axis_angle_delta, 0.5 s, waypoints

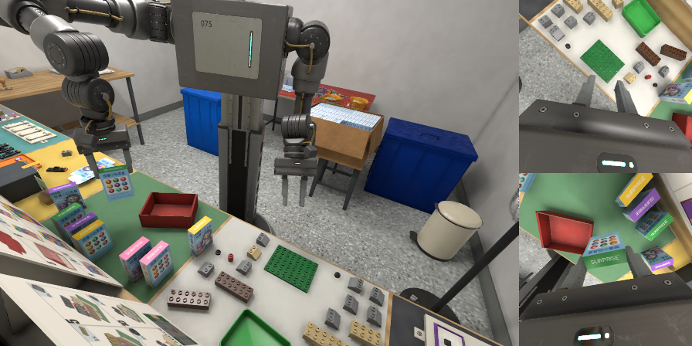R 485 -203 199, 0 0 -100, 63 -78 0, 66. L 423 286 159, 57 13 -81, 23 -97 0, 36. Base. Camera 935 256 592, -81 -11 -57, -20 98 8

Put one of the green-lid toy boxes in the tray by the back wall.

right position: -3.8 14.5 -1.6; rotation: 0.00 0.00 -1.00 24.8; gripper: 6.3
left position: 0.0 0.0 0.0; rotation: -0.83 -0.42 -0.37 0.1
base: 0.0 0.0 0.0
